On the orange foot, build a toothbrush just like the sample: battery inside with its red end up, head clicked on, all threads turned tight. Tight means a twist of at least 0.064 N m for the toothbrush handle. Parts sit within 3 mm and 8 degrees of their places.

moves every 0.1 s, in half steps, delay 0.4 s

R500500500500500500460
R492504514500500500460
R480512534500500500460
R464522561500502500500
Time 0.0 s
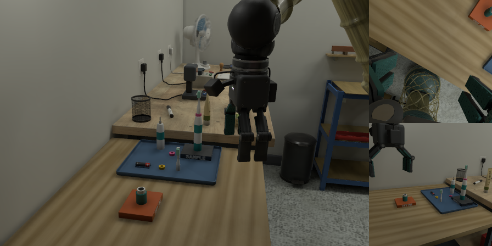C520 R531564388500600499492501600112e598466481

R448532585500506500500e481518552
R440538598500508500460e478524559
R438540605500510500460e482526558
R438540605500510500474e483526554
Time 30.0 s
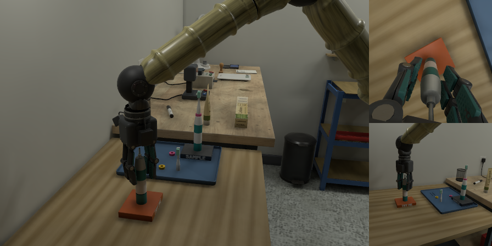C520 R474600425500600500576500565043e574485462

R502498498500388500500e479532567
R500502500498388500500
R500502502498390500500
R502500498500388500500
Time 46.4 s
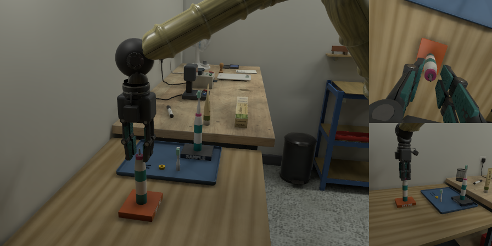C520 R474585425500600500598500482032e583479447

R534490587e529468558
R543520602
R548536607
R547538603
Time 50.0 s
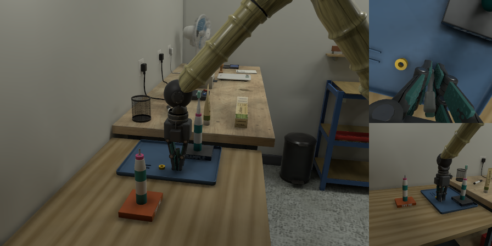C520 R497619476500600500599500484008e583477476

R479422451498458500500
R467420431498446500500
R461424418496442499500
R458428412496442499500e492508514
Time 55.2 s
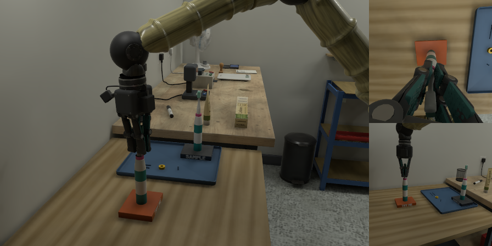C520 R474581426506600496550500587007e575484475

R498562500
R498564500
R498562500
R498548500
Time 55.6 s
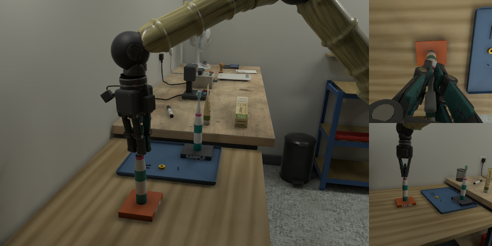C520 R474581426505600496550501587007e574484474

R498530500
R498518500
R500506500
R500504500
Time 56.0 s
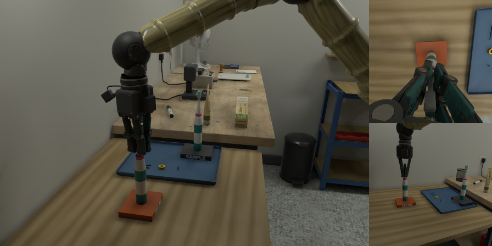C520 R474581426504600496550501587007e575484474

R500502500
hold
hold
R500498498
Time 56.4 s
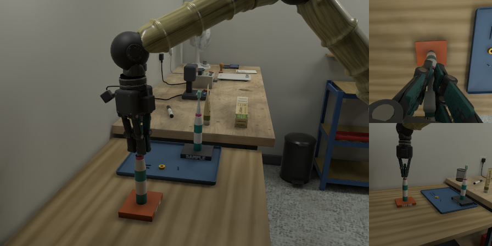C520 R474581426505600496550501587007e575484474

R500496498
hold
R500494500
hold
hold
R500494500500500500533
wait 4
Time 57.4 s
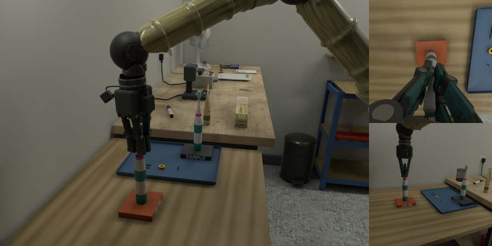C520 R474581426506600496550500587007e575484474

hold
R500492500
R500474500e505496505
R500452498e511492506
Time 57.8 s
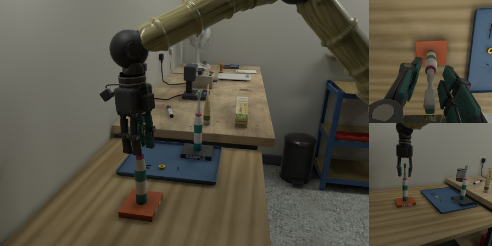C520 R474580426505600496550501587040e575483474

R502434500e517486503
R502422500e518482499
R500414498e518484497
R500420498e516486497
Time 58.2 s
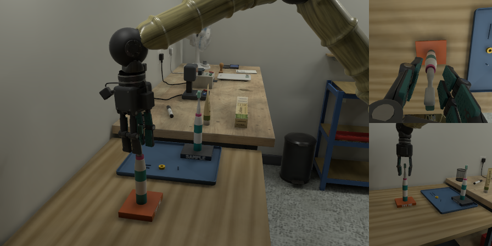C520 R473579426506600496550500587040e576483475

R500442500
R500468500
R500488500
hold
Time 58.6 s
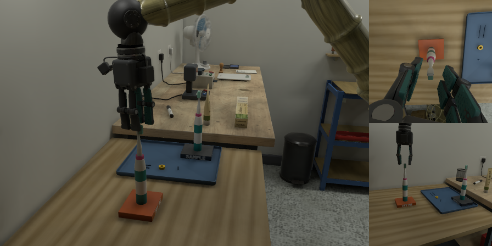C520 R474562426505600496550501587040e579480475

hold
hold
hold
hold
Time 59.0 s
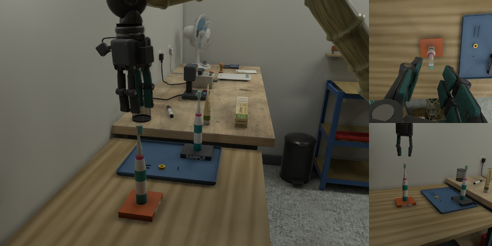C520 R474553426506600496550501587040e581478474

hold
hold
hold
hold
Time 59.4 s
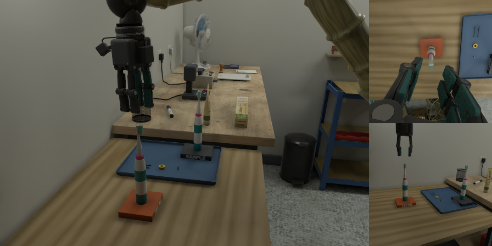C520 R474553426506600496550501587040e581478474

hold
hold
hold
hold
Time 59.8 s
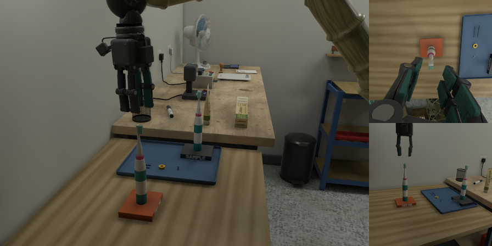C520 R474553426506600496550501587040e581478474

done
